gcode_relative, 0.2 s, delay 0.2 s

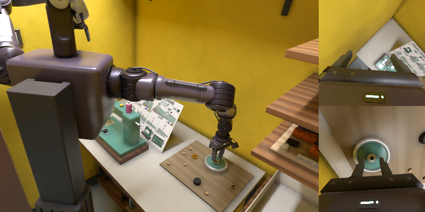R 274 -629 65, 0 0 -100, -61 79 0, 42. L 601 213 554, 39 -1 -92, -1 -100 0, 110. Base. Camera -601 -372 822, 87 7 -48, 11 -99 6

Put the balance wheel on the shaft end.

T1 G91 G1 X-0.7 Y-0.7 Z-10.6
